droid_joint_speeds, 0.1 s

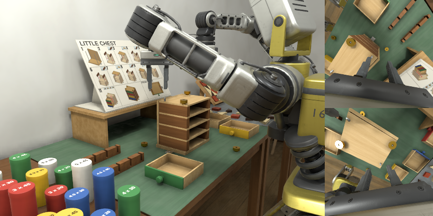R joints 133 29 -102 105 -52 90 30, 353 -80 255, 0 0 -100, 67 -74 0, 44. L joints 123 24 -103 86 120 -93 -1, 445 84 237, 0 0 -100, 88 48 0, 44. Torso joints 335. Base. Camera -141 825 383, 59 -77 -23, -79 -61 0

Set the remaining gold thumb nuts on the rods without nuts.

[-0.16, 0.03, 0.37, 0.21, -0.01, 0.19, -1.32, 0.60, 0.07, -0.09, -0.31, -0.19, 0.11, 0.18, 1.47, 0.60, 0.002, 0.000, 0.000, 0.00]
